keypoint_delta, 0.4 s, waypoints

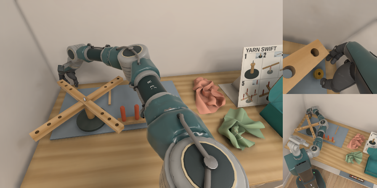R -381 481 589, -1 100 0, -95 -1 32, 43, tips 15 18 125, 24 76 126, 7 76 126, -10 41 66, -22 39 60. Base. Head -58 43. Camera 554, 0 69 73, 100 0 0

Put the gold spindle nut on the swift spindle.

R504544497t500500500m500499500l500500500 B500500500
